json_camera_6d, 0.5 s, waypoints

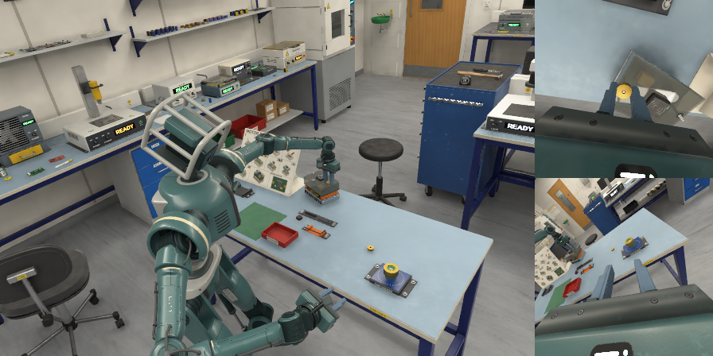R 200 347 1105, 67 -15 73, 66 57 -49, 36. L 306 18 1882, 11 86 50, -70 -29 65, 24. Base. Camera 1883, -12 -86 -50
{"right": {"position": [0.200, 0.347, 1.105], "rotation": [0.343, -0.809, -0.478, 0.660, 0.570, -0.490], "gripper": 0.036}, "left": {"position": [0.306, 0.018, 1.882], "rotation": [-0.704, 0.422, -0.571, -0.701, -0.287, 0.653], "gripper": 0.024}, "base": [0.000, 0.000, 0.000]}

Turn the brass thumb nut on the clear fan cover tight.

{"right": {"position": [0.200, 0.347, 1.105], "rotation": [0.344, -0.809, -0.478, 0.661, 0.570, -0.489], "gripper": 0.036}, "left": {"position": [0.317, 0.027, 1.862], "rotation": [-0.709, 0.421, -0.566, -0.696, -0.292, 0.656], "gripper": 0.017}, "base": [0.000, 0.000, 0.000]}
